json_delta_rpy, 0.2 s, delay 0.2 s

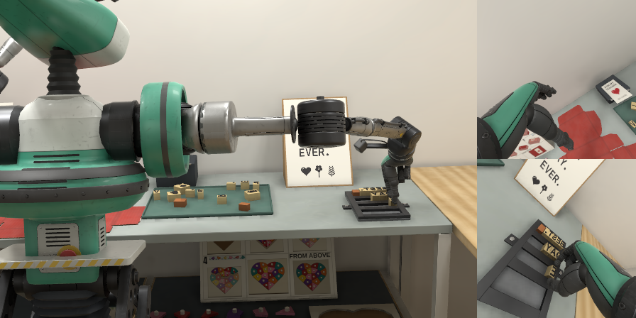R 385 -739 37, 3 -9 -100, 100 -1 3, 19, tips 15 24 124, 15 70 126, 6 45 64, -10 42 57, -22 41 52. L 587 50 401, 0 0 -100, -100 0 0, 96, tips 15 12 123, 21 -106 124, 4 -106 125, -13 -107 122, -28 -104 102. Base. Camera -1196 -366 551, 97 2 -25, 1 -100 -4

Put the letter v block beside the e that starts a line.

{"right": {"position": {"x": 7.9, "y": 28.2, "z": 12.1}, "rotation": {"roll": 0.5, "pitch": 0.0, "yaw": 0.4}, "grip": 0.25, "middle": {"middle_x": 0.0, "middle_y": 0.3, "middle_z": 3.5}, "ring": {"ring_x": 0.1, "ring_y": 0.5, "ring_z": 4.2}, "little": {"little_x": 1.2, "little_y": -0.2, "little_z": 0.9}}}
